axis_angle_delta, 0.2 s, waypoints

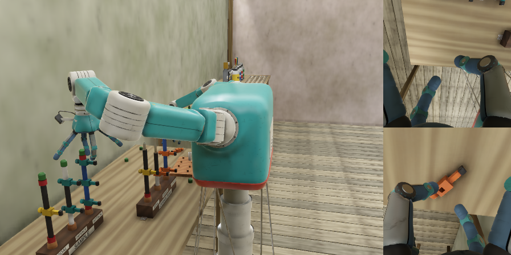R 448 -656 71, 0 0 -100, 79 -61 0, 35, tips 0 -24 123, 96 0 109, 0 24 123, -90 0 114. L 389 360 367, 0 0 -100, 75 -66 0, 30, tips 0 22 123, 96 0 109, 0 -22 123, -96 0 108. Base. Camera -168 1230 728, 26 -93 -28, -97 -26 -2

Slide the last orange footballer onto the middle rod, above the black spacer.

right position: 0.0 0.0 0.0; gripper: 3.5; thumb: 0.0 0.0 0.0; index: 0.0 0.0 0.1; middle: 0.0 0.0 0.0; ring: -0.4 0.0 -0.4
left position: 0.0 0.0 0.0; gripper: 3.1; thumb: 0.0 0.0 0.0; index: 0.0 0.0 0.0; middle: 0.0 0.0 0.0; ring: 0.0 0.0 0.0
